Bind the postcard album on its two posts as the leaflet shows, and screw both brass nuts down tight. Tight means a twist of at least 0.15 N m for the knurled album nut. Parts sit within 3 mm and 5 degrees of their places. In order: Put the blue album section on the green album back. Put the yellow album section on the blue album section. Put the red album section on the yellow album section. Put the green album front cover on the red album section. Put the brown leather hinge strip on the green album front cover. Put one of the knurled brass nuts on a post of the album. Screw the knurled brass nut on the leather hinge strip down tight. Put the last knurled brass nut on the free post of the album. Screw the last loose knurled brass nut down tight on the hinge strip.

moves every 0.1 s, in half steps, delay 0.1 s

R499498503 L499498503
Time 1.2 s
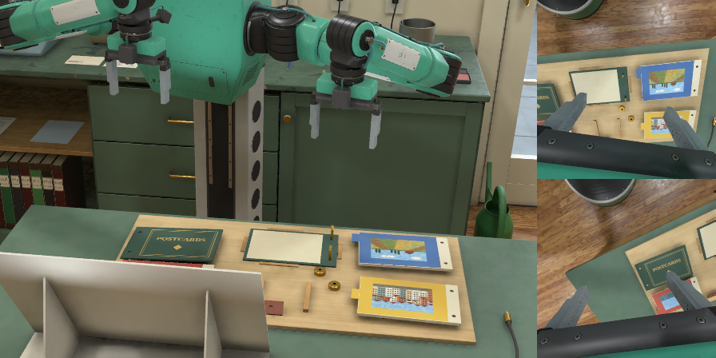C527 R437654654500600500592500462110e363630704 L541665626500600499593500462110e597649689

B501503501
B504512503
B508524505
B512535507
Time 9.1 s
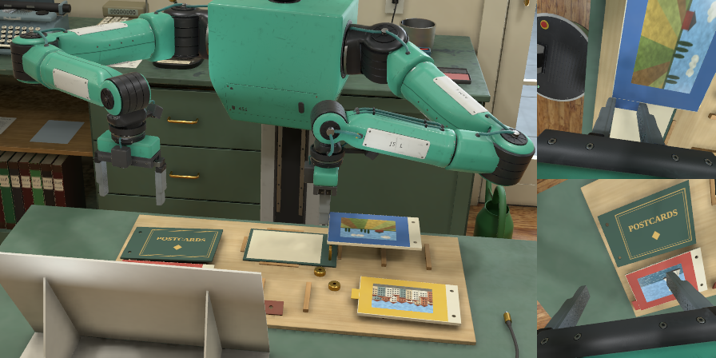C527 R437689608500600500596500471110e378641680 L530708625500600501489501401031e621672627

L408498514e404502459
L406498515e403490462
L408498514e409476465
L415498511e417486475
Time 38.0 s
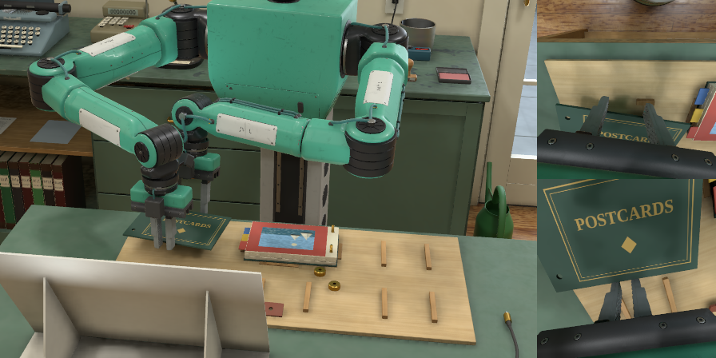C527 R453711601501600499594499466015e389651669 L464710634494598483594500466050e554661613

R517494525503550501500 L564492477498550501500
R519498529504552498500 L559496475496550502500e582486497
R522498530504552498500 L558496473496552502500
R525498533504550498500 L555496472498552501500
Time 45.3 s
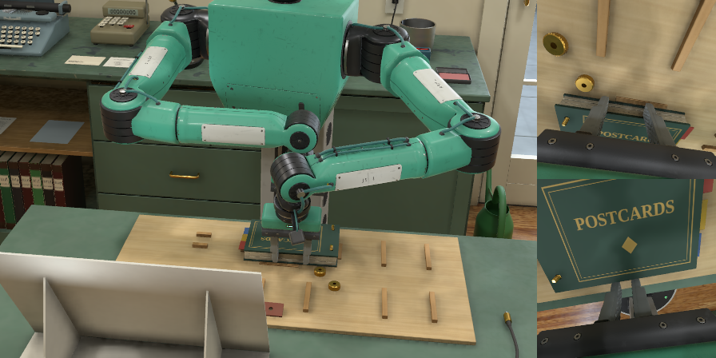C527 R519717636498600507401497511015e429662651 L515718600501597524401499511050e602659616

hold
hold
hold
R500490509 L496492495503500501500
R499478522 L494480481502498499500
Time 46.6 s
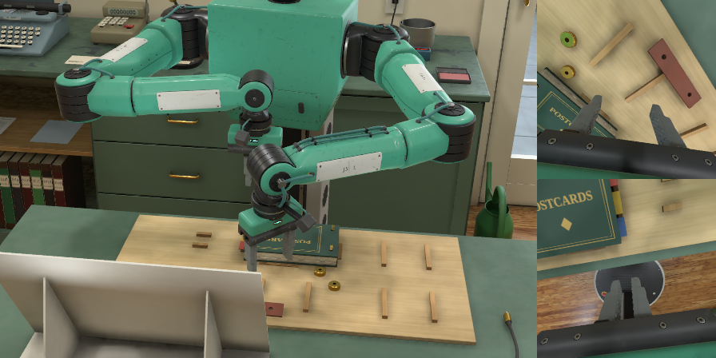C527 R494700649500600503401499511015e403653660 L503708578500599514420508440069e586652612

R395470545 L459502431484418494500
R395470545499500498500 L462500438485426496500
R402474545497500499500 L472504455488444498500
R414476537 L484502472491464500500
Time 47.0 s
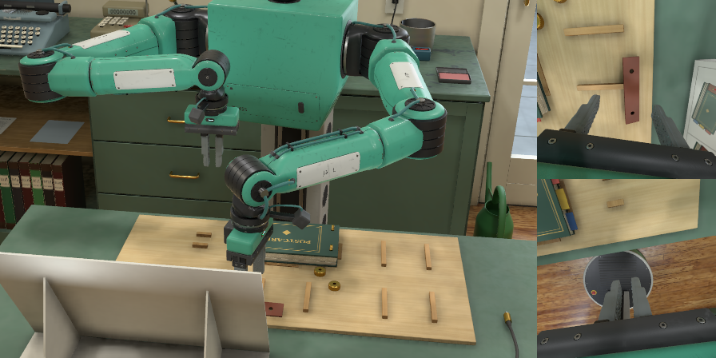C527 R471693659500600501401500512015e381649677 L494709562500600504471504404074e573650610

R438480527 L494500487496482500500
R460486519 L500498496
R481494511
hold
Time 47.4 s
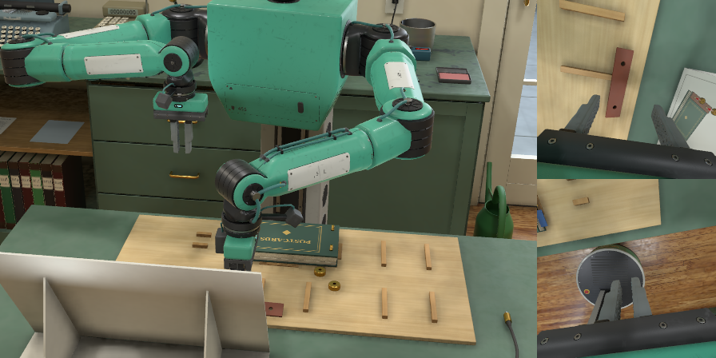C527 R456689665501600500401501512015e368648692 L491709558500600500488500401074e569650610

hold
R503498501
L502500504
L502508504499502503500
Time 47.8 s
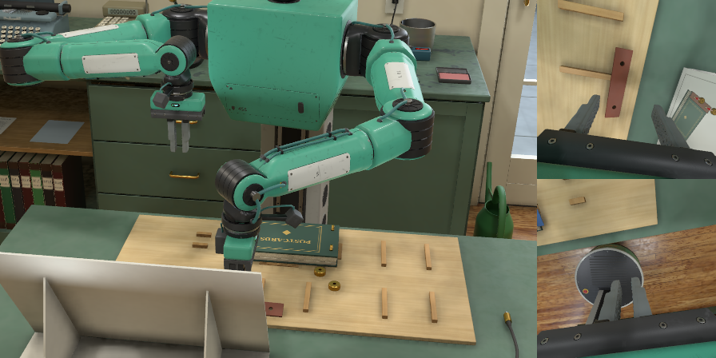C527 R455689665500600501401500512015e368648693 L491709558500600500488500401074e569650610

L502518504
L502530504500502504500
L499540503500504504500
L501538502
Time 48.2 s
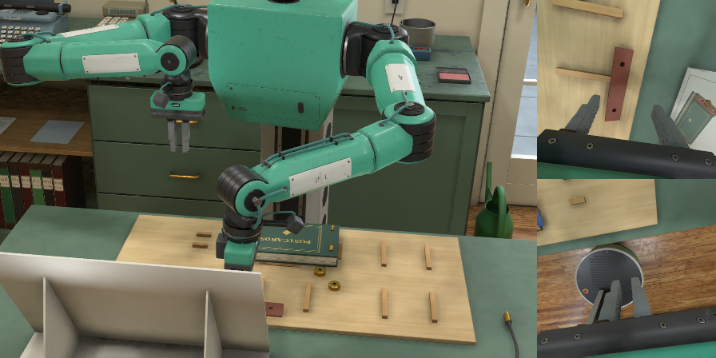C527 R455689665500600501401500512015e368648693 L491713559498600500486500401074e570653611

L501532502
L502524504
L502514504
L501506502
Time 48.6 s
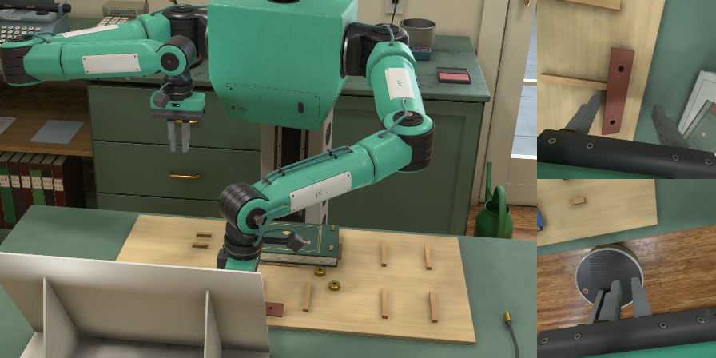C527 R455689665500600501401500512015e368648693 L491721559497600500485500401074e570657611

hold
hold
L503502501500500500460
L503502501500500500460
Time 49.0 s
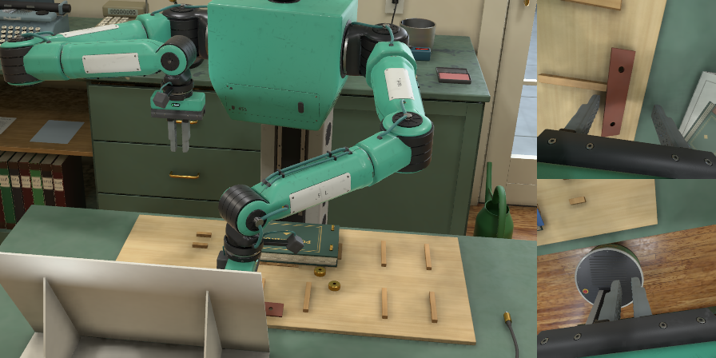C527 R455689665500600501401500512015e368648693 L491722559497600500485500401074e569657611

L501502502498500501460
L500502500499500503460
hold
L503502501500500500500
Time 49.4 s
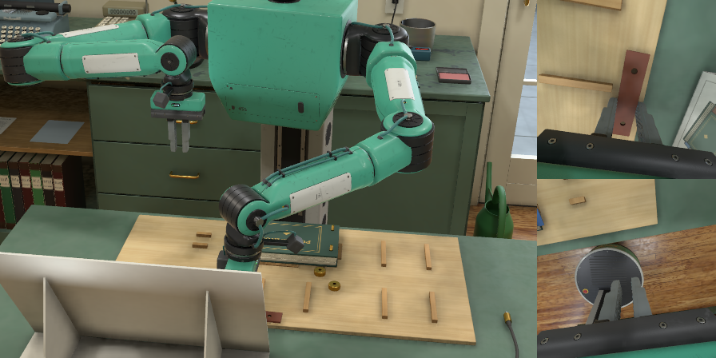C527 R455689665500600501401500512015e368648693 L491722559497600500485500401027e570658611

hold
hold
L501488502
L503470503499498498500e497480499
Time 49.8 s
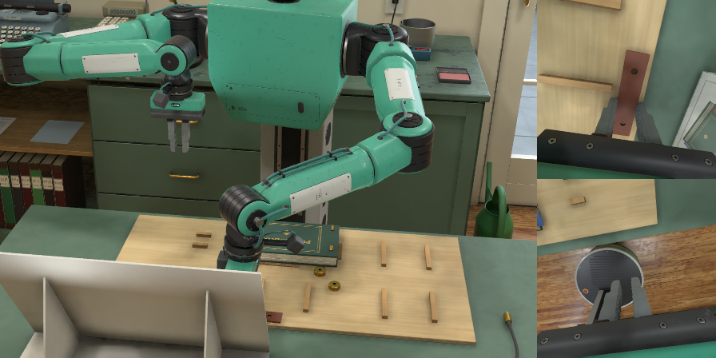C527 R455689665500600501401500512015e368648693 L491722559497600500485500401027e569658611

L512446512498490496500e513468499
L523434527500478496500e530468500
L540450548501460497500e552478499
L556472565502446499500e579488505
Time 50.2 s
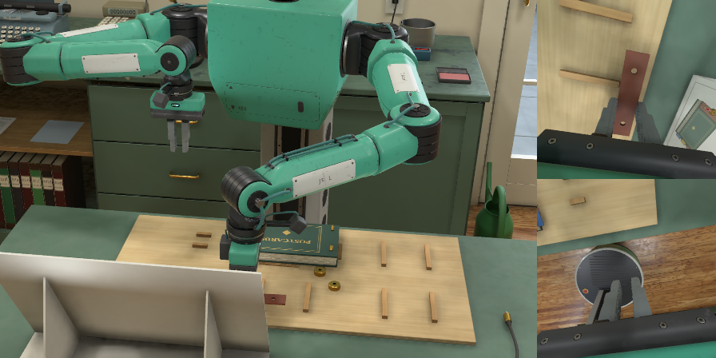C527 R455689665500600501401500512015e368647693 L493712561499600499494499400027e574652610

L565488574502438499500e587494510
Re498494501 L566494576502434499500
L565500579502434499500
L565500579502436499500
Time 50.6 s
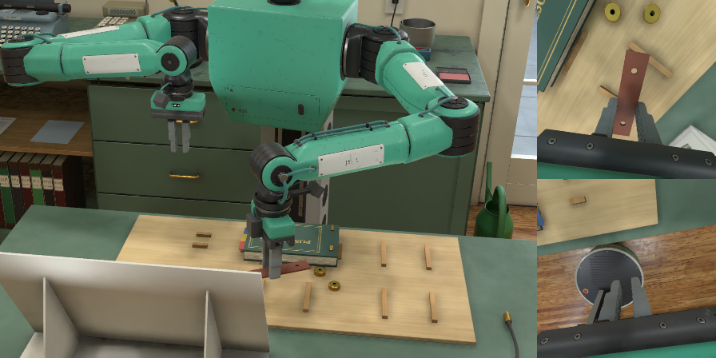C527 R455689665500600501401500512015e368647693 L506709576500600499538499407027e592649613

L566502578502436499500
L566500576503434501500
L564500577503434501500
L563500575500436500500
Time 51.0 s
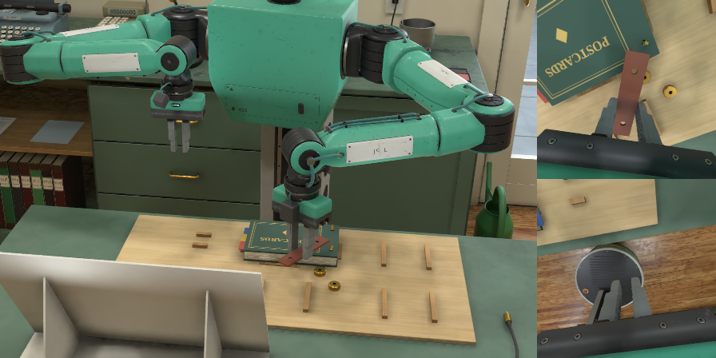C527 R455689665500600501401500512015e368647693 L520709593500600499577500437027e610650618

L558500569500440500500
L550500561502448499500
L538500547502462499500e534498522
L524500531502476499500e519494514
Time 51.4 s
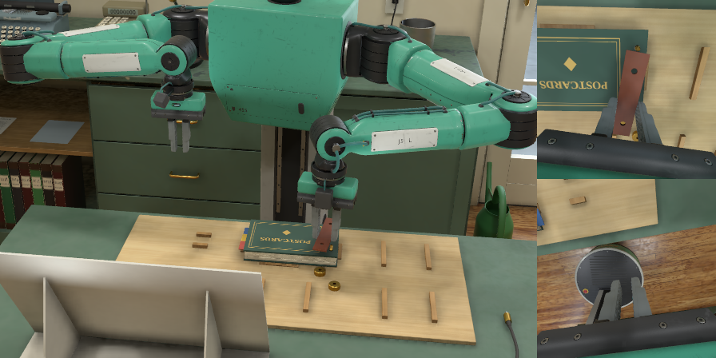C527 R455689665500600501401500512015e368647693 L533709608500600499597500477027e625651626

L512500517502488499500
hold
hold
hold
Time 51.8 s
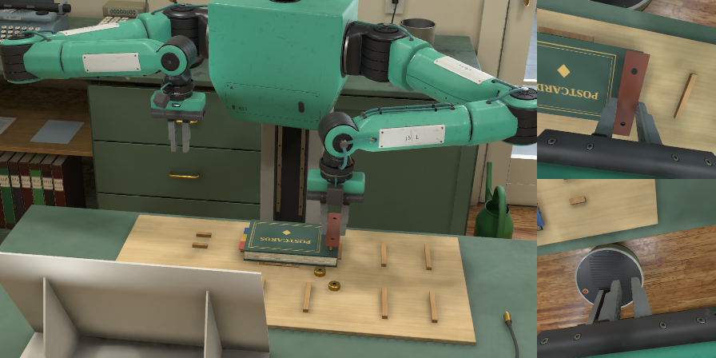C527 R455689665500600501401500512015e368646693 L537709612500600500599500488027e628650628

hold
hold
L499498503
L497498503
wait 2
